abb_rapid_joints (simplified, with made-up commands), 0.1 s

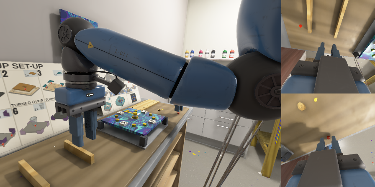R joints 20 -16 112 0 -96 -3, 319 -301 895, 1 0 -100, -30 -96 0, 25. L joints 12 -4 113 0 -109 -11, 397 283 962, 0 -1 -100, 1 -100 1, 25. Torso joints 816. Base. Camera 141 466 1136, 49 -85 -21, -86 -51 5
T_ROB_R: MoveAbsJ [19.8,-16.4,112.4,0.1,-95.7,-2.6], v10, fine, tool0;
T_ROB_R: g_MoveTo 25.5;
T_ROB_L: MoveAbsJ [12.1,-3.7,112.9,0.3,-109.5,-11.3], v10, fine, tool0;
T_ROB_L: g_MoveTo 25.5;
Set_torso [816.4];
Set_base [0.0,0.0,0.0];

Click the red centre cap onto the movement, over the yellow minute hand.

T_ROB_L: MoveAbsJ [15.6,-3.6,111.1,-0.2,-107.7,-2.4], v200, fine, tool0;
Set_base [0.0,-0.1,0.0];
